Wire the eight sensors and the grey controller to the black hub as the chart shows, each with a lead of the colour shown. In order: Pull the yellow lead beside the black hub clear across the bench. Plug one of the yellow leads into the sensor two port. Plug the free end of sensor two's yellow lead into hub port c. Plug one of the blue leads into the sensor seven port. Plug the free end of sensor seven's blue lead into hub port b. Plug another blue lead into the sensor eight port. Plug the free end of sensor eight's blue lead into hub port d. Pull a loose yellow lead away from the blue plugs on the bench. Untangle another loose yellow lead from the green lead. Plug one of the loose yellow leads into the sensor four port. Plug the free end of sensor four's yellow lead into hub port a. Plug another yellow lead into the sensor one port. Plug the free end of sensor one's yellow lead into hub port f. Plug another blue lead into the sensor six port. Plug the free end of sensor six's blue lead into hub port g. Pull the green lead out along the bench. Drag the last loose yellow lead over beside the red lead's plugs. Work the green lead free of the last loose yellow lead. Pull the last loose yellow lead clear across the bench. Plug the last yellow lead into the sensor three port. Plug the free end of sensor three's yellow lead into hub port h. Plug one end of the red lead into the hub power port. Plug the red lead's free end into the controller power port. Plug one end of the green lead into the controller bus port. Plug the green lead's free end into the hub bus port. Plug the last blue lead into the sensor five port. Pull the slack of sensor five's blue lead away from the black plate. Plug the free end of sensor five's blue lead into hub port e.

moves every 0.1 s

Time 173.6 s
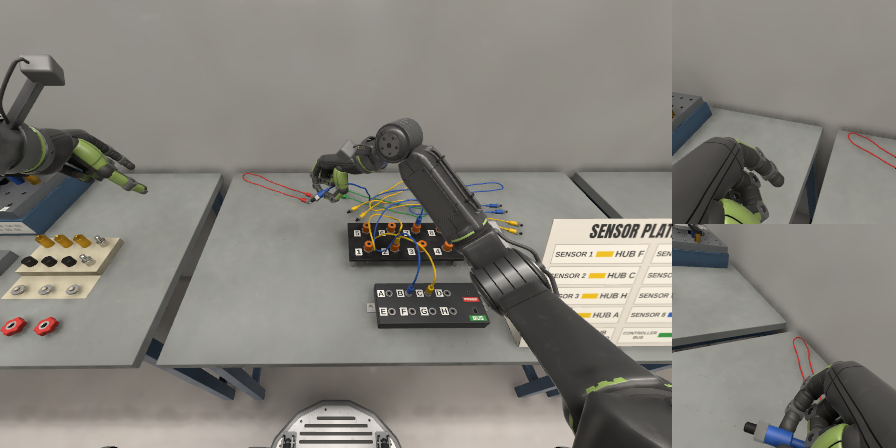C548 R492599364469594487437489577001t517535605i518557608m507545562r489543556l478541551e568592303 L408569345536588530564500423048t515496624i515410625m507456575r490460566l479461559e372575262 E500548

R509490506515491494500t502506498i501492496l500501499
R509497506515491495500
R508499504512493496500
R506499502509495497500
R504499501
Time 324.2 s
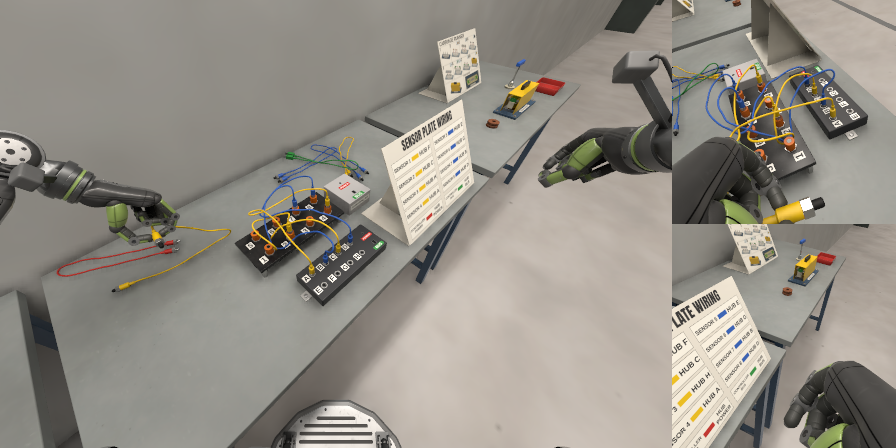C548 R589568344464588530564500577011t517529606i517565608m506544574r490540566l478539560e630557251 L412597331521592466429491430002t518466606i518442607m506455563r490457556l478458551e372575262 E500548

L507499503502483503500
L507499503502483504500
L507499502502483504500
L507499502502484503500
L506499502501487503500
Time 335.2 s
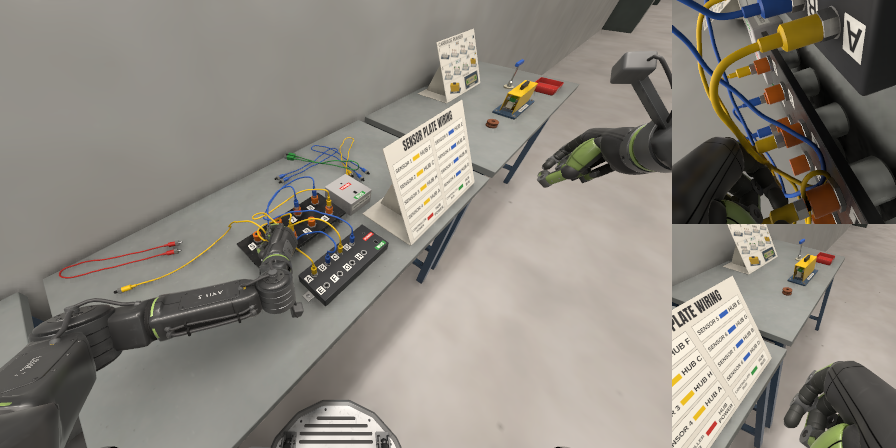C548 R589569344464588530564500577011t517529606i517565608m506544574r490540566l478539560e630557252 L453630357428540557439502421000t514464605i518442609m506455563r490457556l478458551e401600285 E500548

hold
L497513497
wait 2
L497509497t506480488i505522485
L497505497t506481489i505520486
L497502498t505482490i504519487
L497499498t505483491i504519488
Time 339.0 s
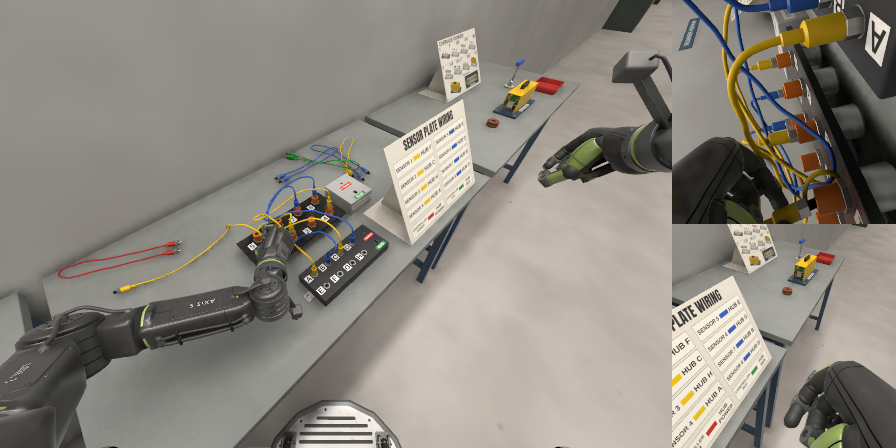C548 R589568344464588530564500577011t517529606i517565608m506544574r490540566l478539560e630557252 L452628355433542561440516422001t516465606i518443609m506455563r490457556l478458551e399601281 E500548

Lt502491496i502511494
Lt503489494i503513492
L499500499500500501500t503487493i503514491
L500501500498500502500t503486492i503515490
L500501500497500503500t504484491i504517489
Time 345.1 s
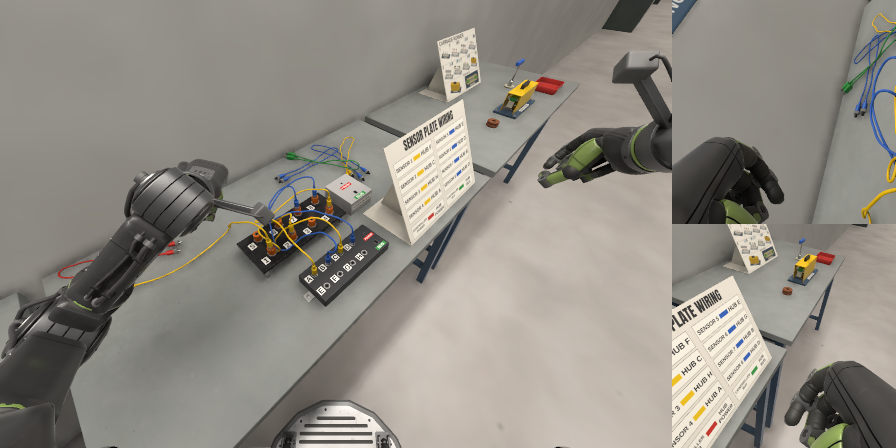C548 R589569344464588530564500577014t517527606i518567608m506544574r490540566l478539560e630557251 L436586346465589529500530405011t517472606i517435608m506457574r490460566l479461559e397596284 E500548

L480487498500490484500
L480488498501491484500
L480488498501491485500
L480488498500490485500
L480488498500490484500e497499498
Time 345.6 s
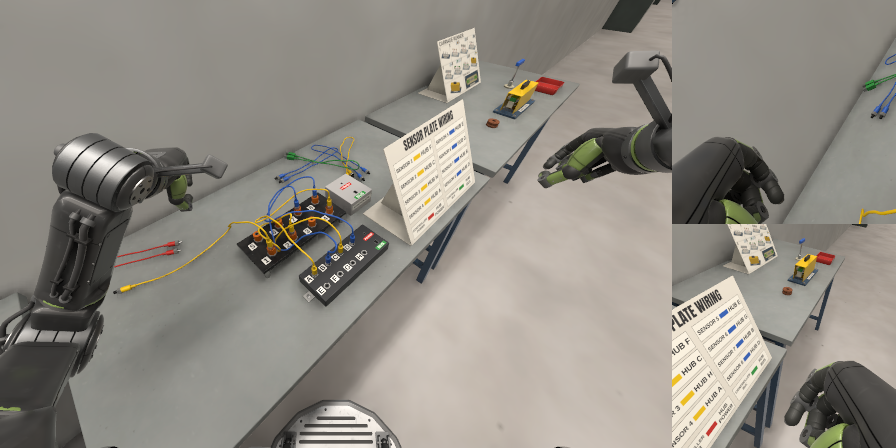C548 R589569344464588530564500577014t517527606i518567608m506544574r490540566l478539560e630557251 L427580346489596525526527407011t517472606i517435608m506457574r490460566l479461559e396597282 E500548

L480488498500491484500e489493495
L480488498500491484500e481488492
L480488497501490484500e479485489
L480489497501490484500e479485487
L480489497500491484500e479485486
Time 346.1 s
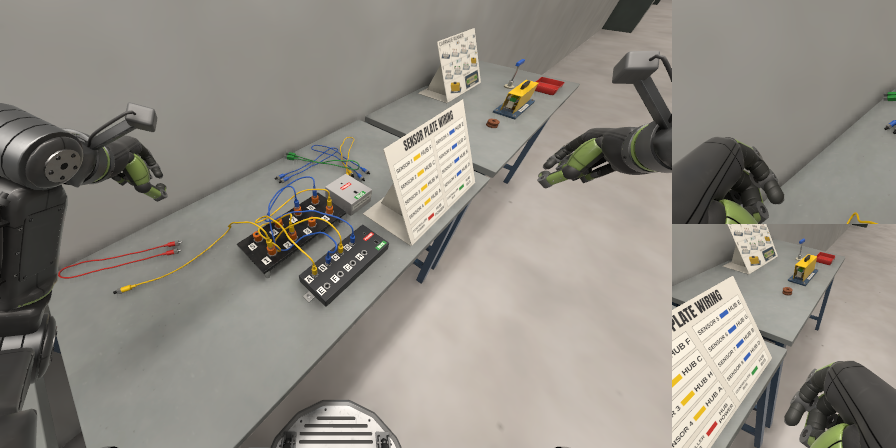C548 R589569344464588530564500577014t517527606i518567608m506544574r490540566l478539560e630557251 L417574345515596526548516414011t517472606i517435608m506457574r490460566l479461559e387591277 E500548

L480489497500491484500e480485485
L480488497501490484500e481485483
L481490497501491485500e483485482
L485492497500493489500e485486484
L490494498500495492500e489488488
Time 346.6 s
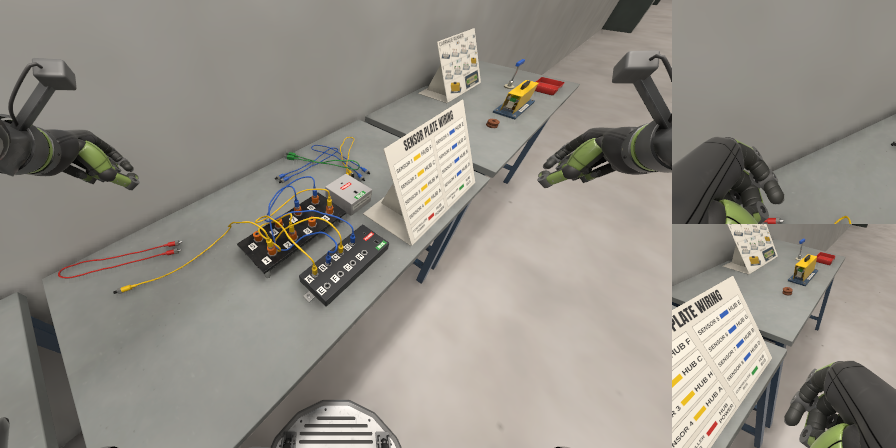C548 R589568344464588530564500577014t517527606i518567608m506544574r490540566l478539560e630557251 L409569344534589529563501423011t517472606i517435608m506457574r490460566l479461559e377583268 E500548

Le494494494
hold
L500499499
hold
B500500501
B499501506
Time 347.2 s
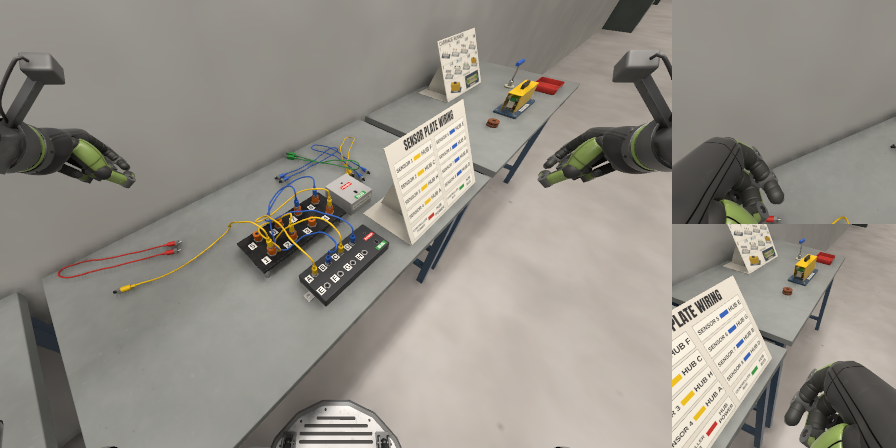C548 R589568344464588530564500577014t517527606i518567608m506544574r490540566l478539560e630557252 L408568344536588530564500423011t517472606i517435608m506457574r490460566l479461559e376581267 E500548

B498502515
B497503524
B496504533
B494506542
B493507550
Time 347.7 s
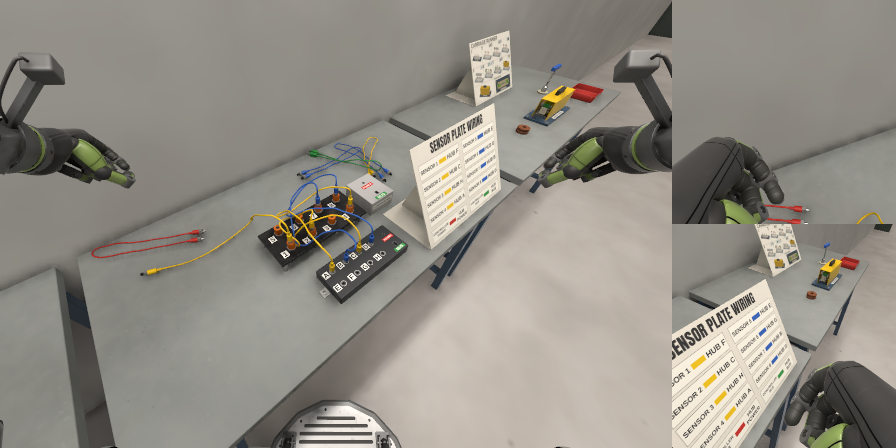C548 R589568344464588530564500577014t517527606i518567608m506544574r490540566l478539560e630557251 L408568344536588530564500423011t517472606i517435608m506457574r490460566l479461559e375581266 E500548

B492508556
B492508563
B491509569
B490509573
B489510576
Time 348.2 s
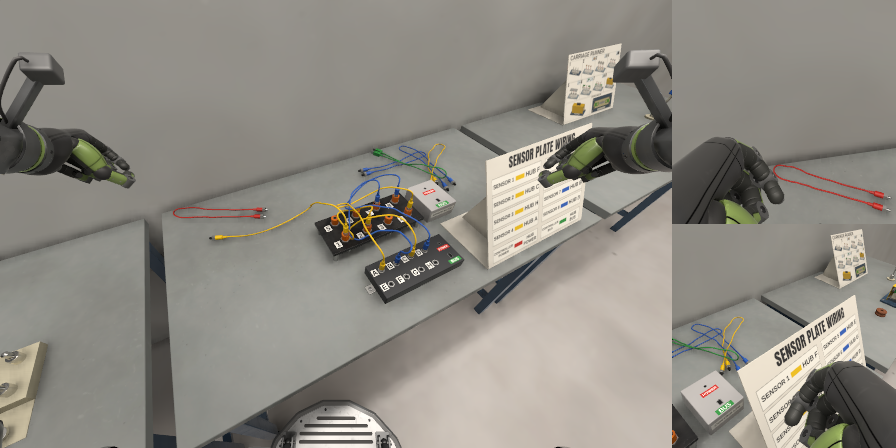C548 R589568344464588530564500577014t517527606i518567608m506544574r490540566l478539560e630557251 L408568344536588530564500423011t517472606i517435608m506457574r490460566l479461559e376581266 E500548

B489510579
B489511580
B489511580
B489510579
B489510578
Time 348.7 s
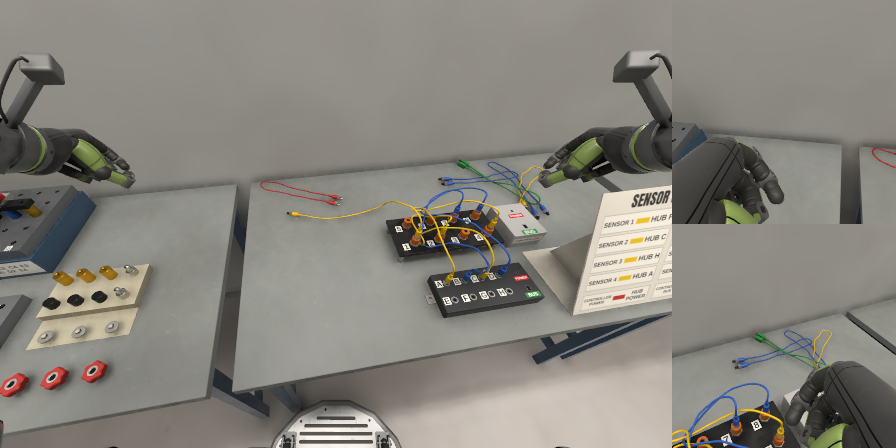C548 R589568344464588530564500577014t517527606i518567608m506544574r490540566l478539560e631557251 L408569344536588530564500423011t517472606i517435608m506457574r490460566l479461559e376581266 E500548

B490510574
B490509570
B491508565
B492508559
B493507553
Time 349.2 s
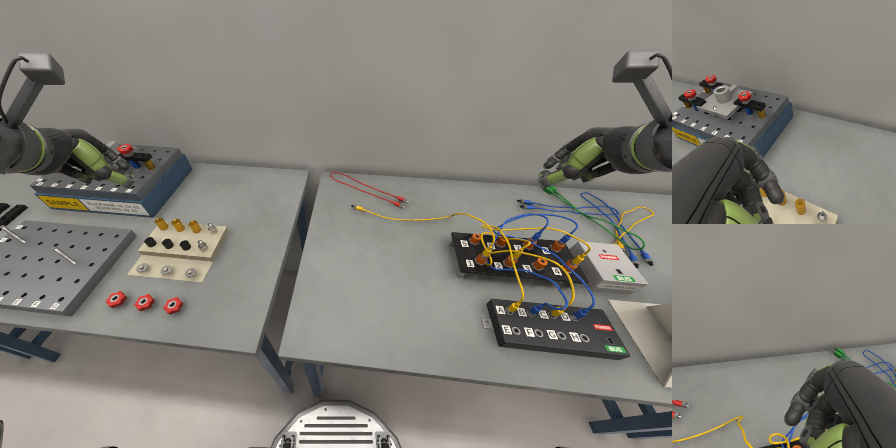C548 R589568344464588530564500577014t517527606i518567608m506544574r490540566l478539560e631557252 L408568344536588530564500423011t517472606i517435608m506457574r490460566l479461559e376581267 E500548

B494506545
B495505537
B496504527
B498502518
B499501509
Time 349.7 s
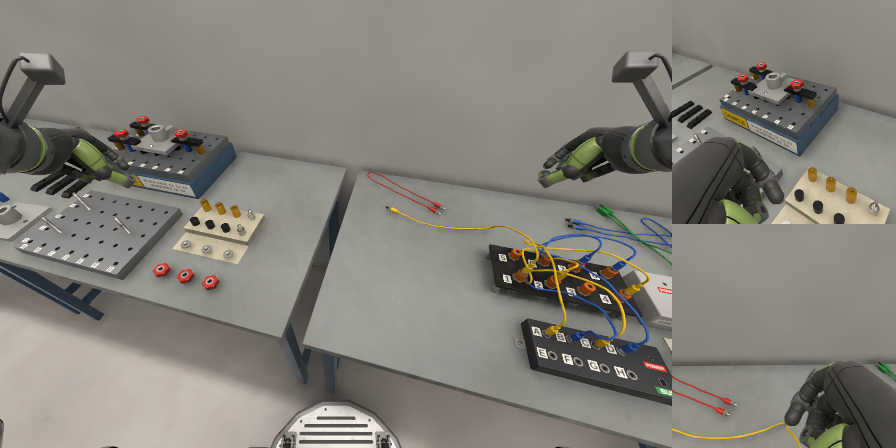C548 R589568344464588530564500577014t517527606i518567608m506544574r490540566l478539560e631557252 L408568344536588530564500423011t517472606i517435608m506457574r490460566l479461559e376581267 E500548

hold
hold
hold
hold
R498499500
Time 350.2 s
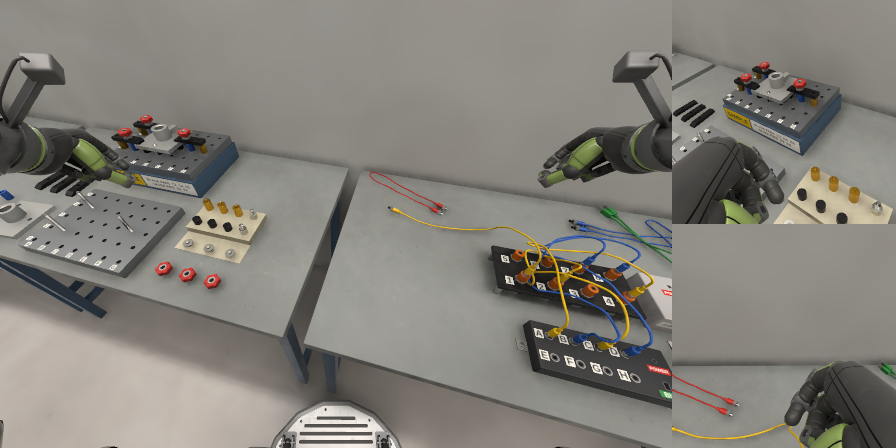C548 R589568344464588530564500577014t517527606i518567608m506544574r490540566l478539560e630557252 L408568344536588530564500423011t517472606i517435608m506457574r490460566l479461559e376581267 E500548

R493502510500499500500
R486506522
R480512532500499500500
R477518537501498500500
R478524536501498499500
